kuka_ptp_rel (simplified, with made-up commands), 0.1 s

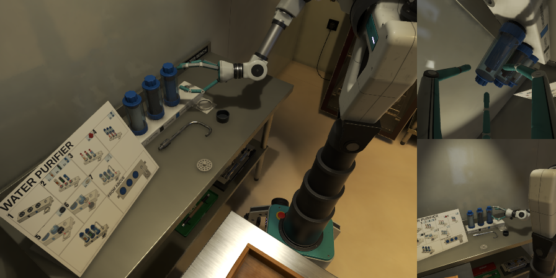R joints 61 64 -120 103 -71 -60 54, 592 -241 185, 97 24 -4, -24 97 -4, 89, tips 0 -50 199, 45 26 199, -44 26 199. Torso joints 459. Base. Camera 270 683 884, 15 -65 -74, -97 -23 0

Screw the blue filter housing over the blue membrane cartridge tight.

PTP_REL {A1 3.31, A2 0.62, A3 -0.35, A4 5.86, A5 11.17, A6 -1.06, A7 -12.03}
GRIP(68.9)
SET_thumb({thumb_x 0.0, thumb_y 4.7, thumb_z 0.0})
SET_index({index_x -3.8, index_y -2.2, index_z 0.0})
SET_middle({middle_x 3.0, middle_y -2.1, middle_z 0.0})
